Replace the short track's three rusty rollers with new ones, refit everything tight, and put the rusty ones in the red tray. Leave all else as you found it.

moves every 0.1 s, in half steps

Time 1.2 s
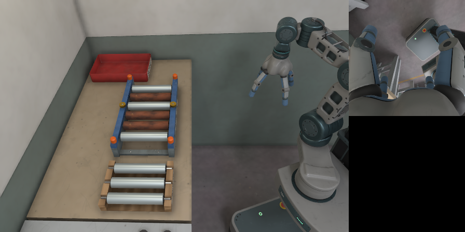C545 R592686470500600500531500405160t500407658i593500658m500593658r407500658e634630417

hold
R500496500e500496500
R500484500e500484500
R500468500e500468500
R500452500e508456506
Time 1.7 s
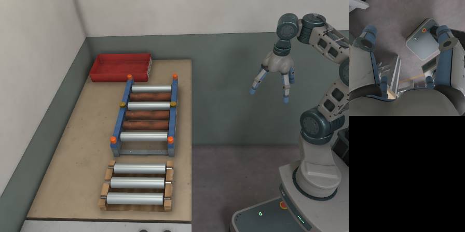C545 R592682470500600500531500405160t500407658i593500658m500593658r407500658e634627417

R500442500e518450513
R501442498e517452510
R501450498e505454503
R498452499e500454500
R499454502e498456499
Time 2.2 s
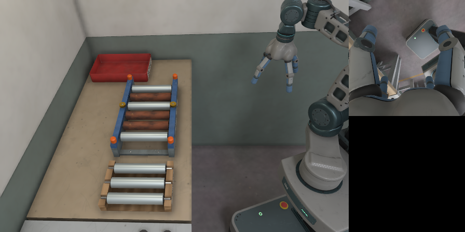C545 R592668470500600501531501405160t500407658i593500658m500593658r407500658e637614419

R502454501e498456499
R500460500e488456492
R498472499e479466483
R498486499e484484488
hold
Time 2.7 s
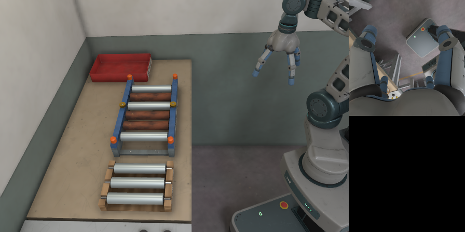C545 R592660470500600500531500405160t500407658i593500658m500593658r407500658e634604417

hold
hold
hold
R500500500
B500500498
B500500493
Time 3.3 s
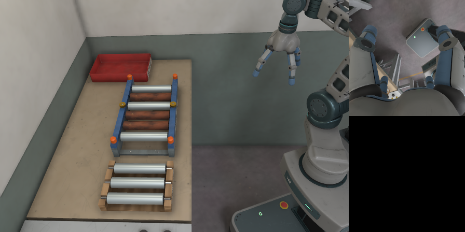C545 R592660470500600500531500405160t500407658i593500658m500593658r407500658e634604417

B500500486
B500500479
B500500473
B500500466
R502500501 B500500460
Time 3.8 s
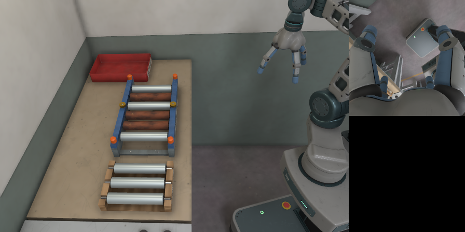C545 R599660473500600500523500403160t500407658i593500658m500593658r407500658e636604417

B500500454
B500500449
B500500444
B500500440
B500500435
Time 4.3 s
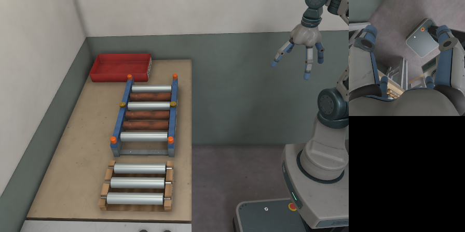C545 R617660479500600500503500400160t500407658i593500658m500593658r407500658e641604416

B500500431
B500500427
B500500424
B500500421
B500500419
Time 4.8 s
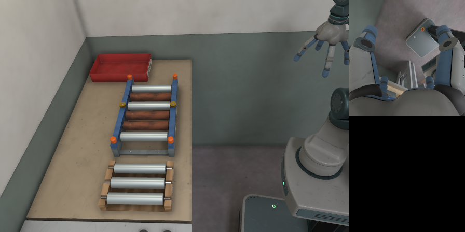C545 R642660480500600500475500403160t500407658i593500658m500593658r407500658e648604413

B500500418
B500500416
B500500416
B500500416
B500500416
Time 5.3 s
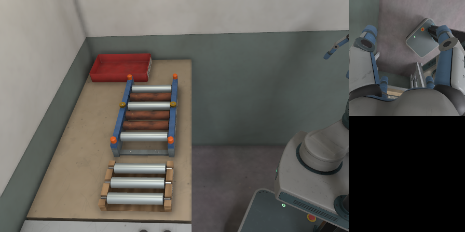C545 R669661473500600500446500416160t500407658i593500658m500593658r407500658e654604407

B500500417
B500500419
B500500422
B500500424
B500500428
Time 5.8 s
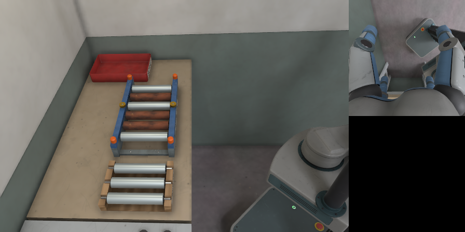C545 R692661459500600500423500436160t500407658i593500658m500593658r407500658e658604401

B500500432
B500500436
B500500440
B500500445
B500500451
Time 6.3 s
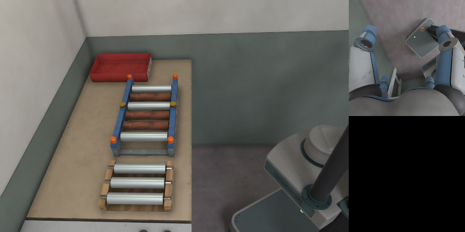C545 R707661443500600500410500456160t500407658i593500658m500593658r407500658e659604395

B500500457
B500500463
B500500468
B500500475
B500500481
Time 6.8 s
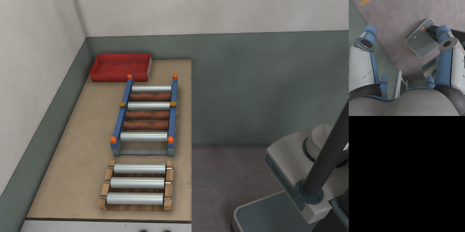C545 R713660433500600500405500469160t500407658i593500658m500593658r407500658e660604391

R499500502 B500500488
hold
B503500502
B511500509
B520500517
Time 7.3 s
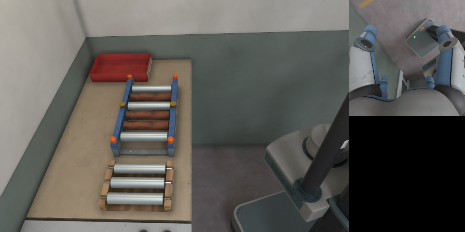C545 R713661433500600500404500470160t500407658i593500658m500593658r407500658e659604393

B529501525
B537501532
B545502537
R496498503 B551502541
B557502545
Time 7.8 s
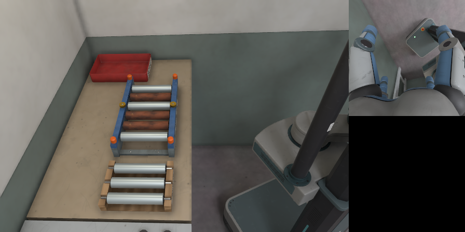C545 R700661464500600500409500458160t500407658i593500658m500593658r407500658e651604416

B561503548
R499500502 B565503553
B568504554
B569504554
B568504554
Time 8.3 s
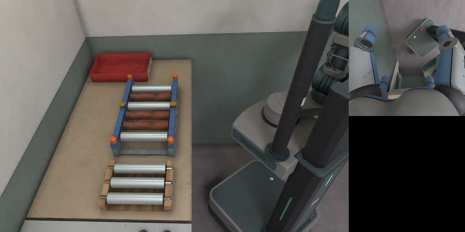C545 R670661509500600500419500441160t500407658i593500658m500593658r407500658e632604453

B567503551
B564503550
B561503549
B556503545
B550502539
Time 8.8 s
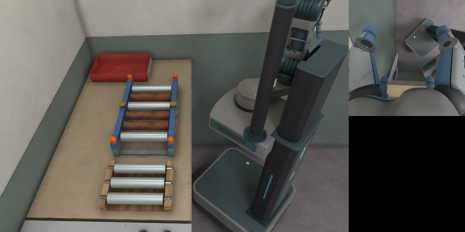C545 R633660546500600500432500426160t500407658i593500658m500593658r407500658e607604483

B543502533
B536501528
B528501521
B519501515
R504500497 B510501508
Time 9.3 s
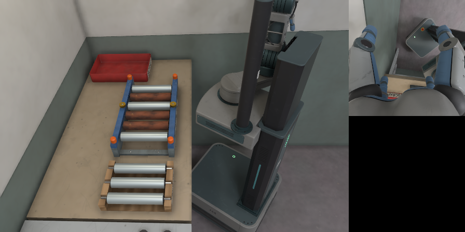C545 R612660562500600500440500420160t500407658i593500658m500593658r407500658e592604497

hold
hold
hold
hold
R467504495500510500500t500506500i494500500m500494500r506500500 B500500500
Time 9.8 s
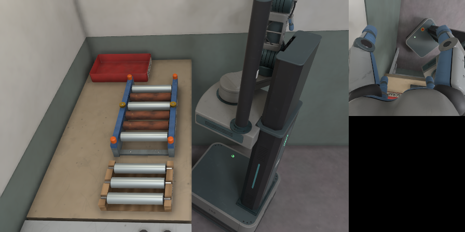C545 R611660562500600500440500420160t500407658i593500658m500593658r407500658e591604497

R434506491500522500500t500512500i488500500m500488500r512500500
R407508487500528500500t500511500i489500500m500489500r511500500
R396512486500532500500t500511499i489500499m500489499r511500499
R391516486499534502500t500511500i489500500m500489500r511500500
R389516487499534502500t500511500i489500500m500489500r511500500
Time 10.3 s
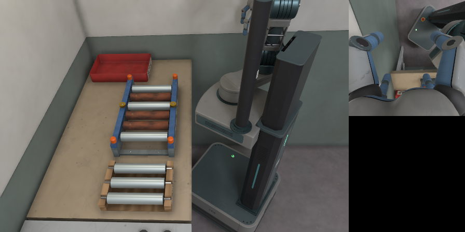C545 R588662559501600500422501438134t500424657i577500658m500577658r423500658e593607490

R391516486499532502500t500512500i488500500m500489500r511500500
R391516488499532502500t500511500i489500500m500489500r511500500
R388516489499534502500t500512500i489500500m500489500r511500500
R389516487499534502500t500512500i489500500m500489500r511500500
R389518487499534502500t500512500i489500500m500489500r511500500
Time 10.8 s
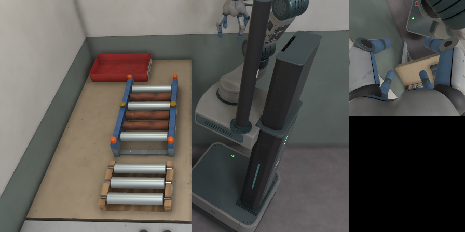C545 R560665555501600500406501465099t500443658i561500658m500561658r439500658e600610498

R389518487500532500500t500512500i488500500m500488500r512500500
R389516487500532500500t500512500i488500500m500488500r512500500
R389514487502534501500t500512500i488500500m500488500r512500500e471494584
R391514486502534501500t500513500i487500500m500487500r513500500
R394514485502532501500t500513500i487500500m500487500r513500500
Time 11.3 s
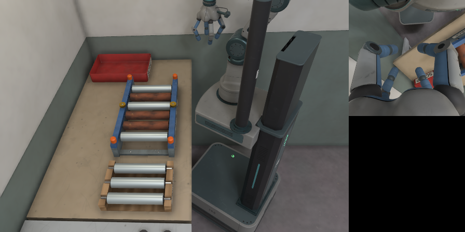C545 R531669551501600500400501495063t500462658i543500658m500544658r456500658e594610519

R392512484499532502500t500506500i487500500m500487500r513500500
R390510485499534502500t500505500i494500500m500492500r508500500
R391510486501534503500i494500500m500494500r506500500
R391512486501532503500t500505498i493500497m500493497r507500497
R391512486499532502500t500514494i479500491m500479491r521500491
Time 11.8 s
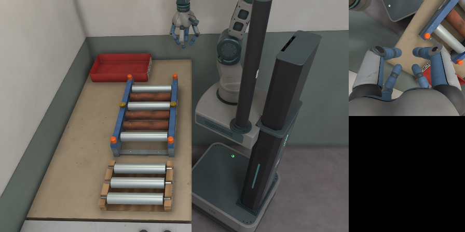C545 R502672548501600500403501526039t500471657i530500657m500530657r470500657e571605529

R391512486499534502500t500500501i498500500m500499500r501500500
R391512486501534503500t500496502
R391512486501534503500m500509504r491500504
R391510486501534503500
R391512488499532502500
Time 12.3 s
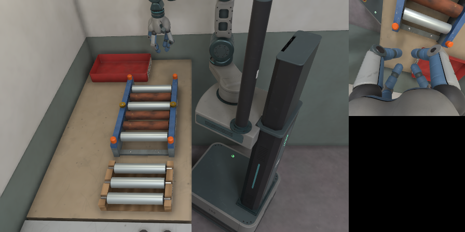C545 R473676544501600500416501554037t500472657i527500657m500528657r472500657e544603532

R393512487499532502500
R400510488502532501500i501500500
R416508491502526501500
R437506492501518503500
R467502500501510503500
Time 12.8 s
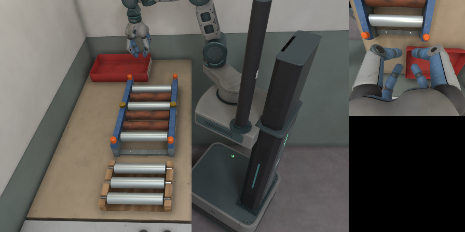C545 R450678540501600500432501573038t500472657i528500657m500528657r472500657e520606531

R490500502
R499500502499500502500
hold
hold
hold
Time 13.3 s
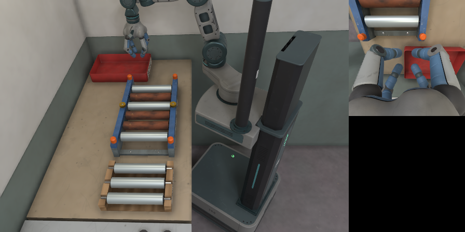C545 R448678541500600500433500574038t500472657i528500657m500528657r472500657e519606531

R478520490
R455542479
R436560472
R434568471
R451570477
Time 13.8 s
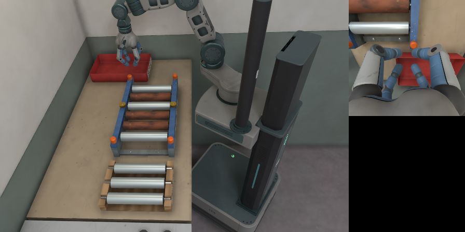C545 R437690536501600500433501574038t500472658i528500657m500528657r472500657e507610529

R471570486
R489564495
R498556499
R500546500
R500536500
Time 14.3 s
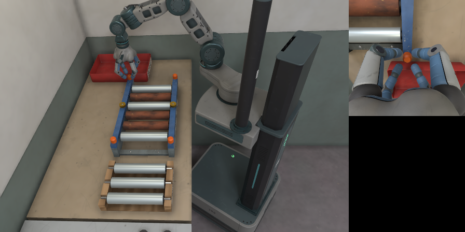C545 R433706534500600500433501574038t500472658i528500657m500528657r472500657e499614529

R500520500
Re502506505
hold
Rt500505500i495500500m500496500r504500500
hold
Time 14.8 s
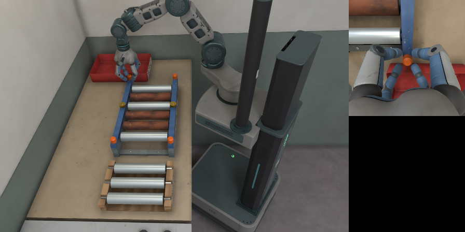C545 R433708534500600500433500574036t500473658i528500657m500528657r472500657e499615530

R500500500t500505500m500495500r505500500
Rt500505500i495500500m500495500r505500500
Rt500505500i495500500m500495500r504500500
Rt500505500i495500500m500495500r505500500
Rt500505500i495500500m500501500r505500500
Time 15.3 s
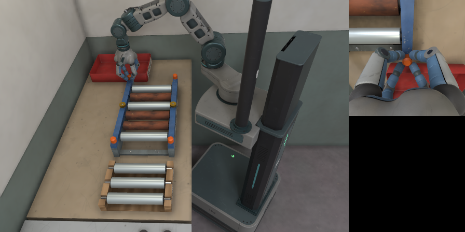C545 R433708534500600500433500574021t500481658i520500658m500521658r480500658e499615530

R500500500t500501500i500500499m500501500r505500500
Rt500514492i479500488m500477488r520500489
Rt500527482i460500470m500458471r539500471
Rt500530479i456500465m500456466r542500465
Rt500526483i461500471m500461472r538500471
Rr537500471
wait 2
R500490500
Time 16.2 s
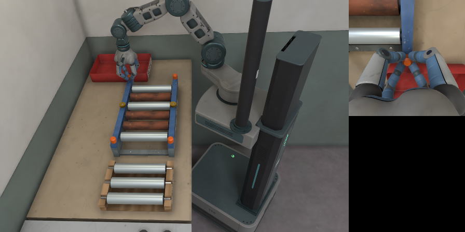C545 R433708534500600500433500574017t500484656i518500657m500519657r482500657e499615530

R500482500
R500472500t500528480i457500466m500457466r541500465
R500472500t500531477i454500460m500453460r545500460
R492468498
R481460493
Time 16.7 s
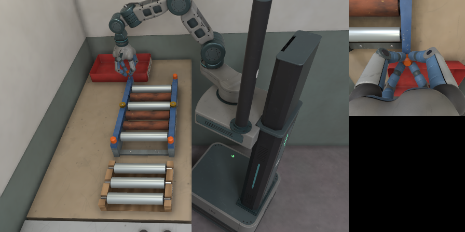C545 R431701534500600500433500574016t500484656i518500656m500519657r483500657e500614529

R454470485
R427488477
R412500472t500534475i451500454m500450454r548500454
R414506472
R434530480
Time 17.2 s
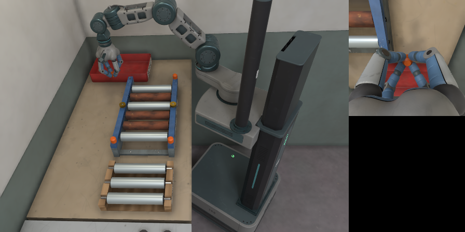C545 R412699527500600499433501574016t500484656i518500656m500519657r483500657e485621525

R456556486
R478576494
R492582498
R500584500
R502576501
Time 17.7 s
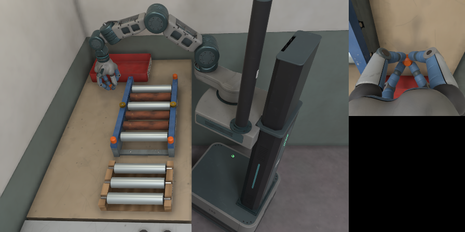C545 R408719526501600500433501574016t500484656i518500656m500519657r483500657e476629523

R502558501
R502540501
R503528499e498514504
R501522498
R500512500
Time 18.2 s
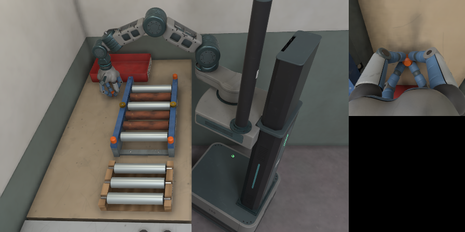C545 R408729526500600500433500574016t500484656i518500656m500519657r483500657e474634524

hold
hold
Rt500518489i471500481m501470481r529500480
Rt500501500i499500500m500501500r499500500
Rt500498500i502500500m500502500r498500500
Rt500496500i504500500m500504500r496500500
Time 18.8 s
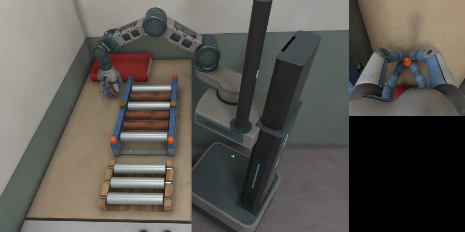C545 R408729526500600500433500574021t500482657i520500657m500522657r480500657e474634524

Rt500491500i508500500m500508500r492500500
Rt500489500i510500500m500509500r491500500
Rt500493500i506500500m500505500
Rt500497500m500501500r497500500
Rt500500501
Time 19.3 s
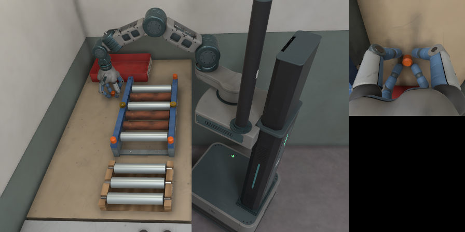C545 R408729526500600500433500574039t500472657i529500657m500529657r471500657e474634524

R500482500
R500450500
R500422500
R500408500
R500404500
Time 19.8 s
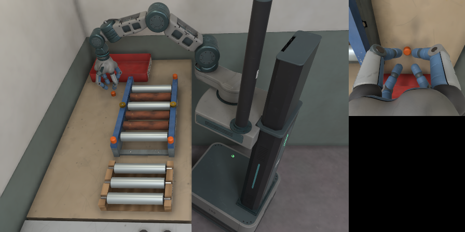C545 R408712526500600500433500574038t500472658i529500657m500529657r471500657e477628523

R500402496
R504412473
R511434443
R517458413
R519482398
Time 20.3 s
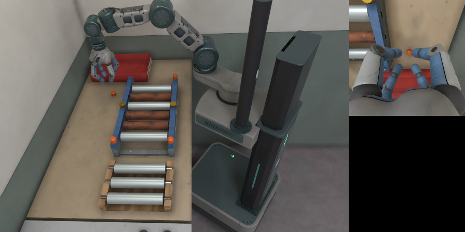C545 R411694513500600500433500574038t500472658i529500657m500529657r471500657e482621518

R522496393e513490458
R522500393
R522500393
R521500390
R521500390
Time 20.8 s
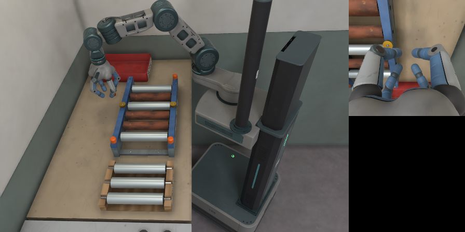C545 R416694484500600500433500574038t500472658i529500657m500529657r471500657e485618505

R523500391
R522500393
R522500393
R522500393
R523500391
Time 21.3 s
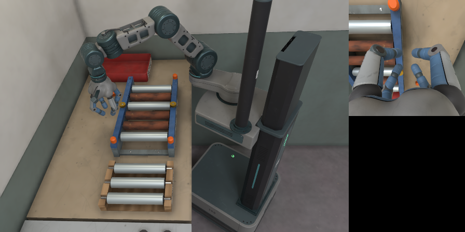C545 R422694455500600500433500574038t500472658i529500657m500529657r471500657e485618491

R523500391
R520500392
R519508403
R516524419
R510538447e490522469
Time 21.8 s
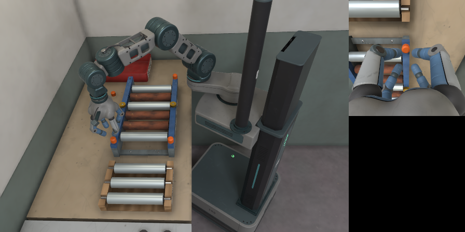C545 R427698430500600500433500574038t500472658i529500657m500529657r471500657e483621476

R504550478
R502550496
R501544503
R500530500
R500514500
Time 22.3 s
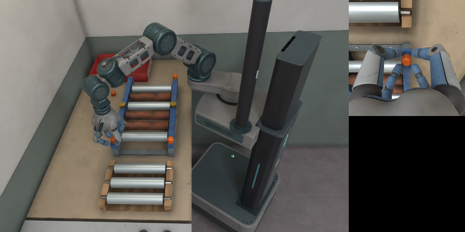C545 R427708429500600500433500574038t500472658i529500657m500529657r471500657e481625473

hold
hold
Rt500505500i496500500m500496500r504500500
hold
Rt500505500m500496500r504500500
Rt500505500i496500500m500496500r504500500
